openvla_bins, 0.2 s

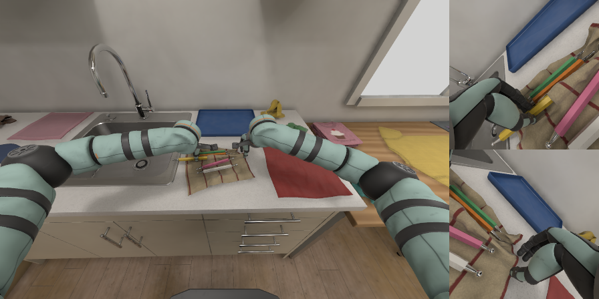R 78 12 604, -6 73 68, -10 -68 73, 21, tips 12 23 105, 18 56 106, 3 56 106. L -112 29 590, 2 73 69, 21 67 -71, 6, tips 12 -28 105, 18 -46 105, 8 -48 106. Base. Head 0 35. Camera 1362, 0 -73 -68

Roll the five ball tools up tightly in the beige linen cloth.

121 127 129 129 129 122 79 128 127 128 128 128 128 128 129 128 128 128 128 128 128 128 0 128 128 128 128 128 128 128 128 128 128 128 128 128 128
